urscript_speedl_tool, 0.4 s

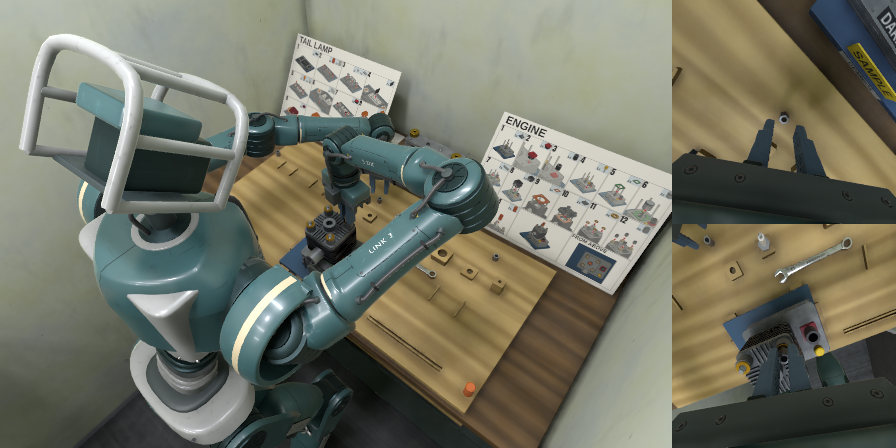R -24 744 643, 0 100 0, 61 0 -79, 12. L 64 875 854, 0 100 0, 98 0 -19, 26. Base. Camera 947, -5 77 64, 100 7 0

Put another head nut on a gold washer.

speedl(in_tool([0.001, 0.002, -0.002, -0.01, 0.00, 2.15]), a=5) # right
rq_move(255) # right
speedl(in_tool([0.000, 0.000, 0.000, 0.00, 0.00, 0.00]), a=5) # left
rq_move(195) # left
set_base([0.000, 0.000, 0.000])
